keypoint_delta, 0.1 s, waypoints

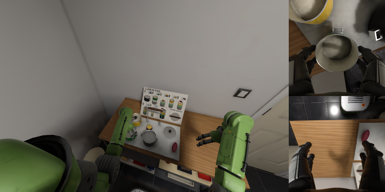R 407 611 245, 0 100 0, -96 0 29, 126, tips 18 -74 147, 18 74 147, -18 74 147, -18 -74 147. L -124 763 417, 0 100 0, 71 0 -71, 105, tips 18 60 147, 18 -60 147, -18 -60 147, -18 60 147. Base. Camera 829, 0 65 76, 100 0 0

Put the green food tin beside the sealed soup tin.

R499500500i500500500m500500500 L502500500485500513510499487t500496502i500514502m500514502r500486502 B500500500
